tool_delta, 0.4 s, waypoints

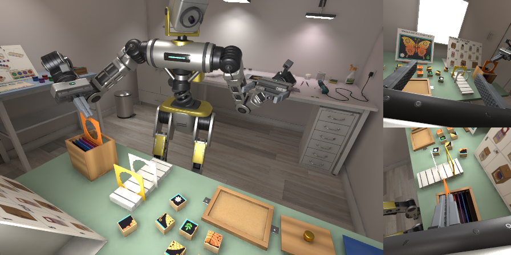R -335 284 597, 58 70 -41, -58 1 -81, 1. L 243 201 641, -71 7 -70, -70 -3 71, 110. Base. Camera 501, 2 47 88, 100 -5 0

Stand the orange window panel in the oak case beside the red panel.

R477499517500504500499 L500500500 B500500500
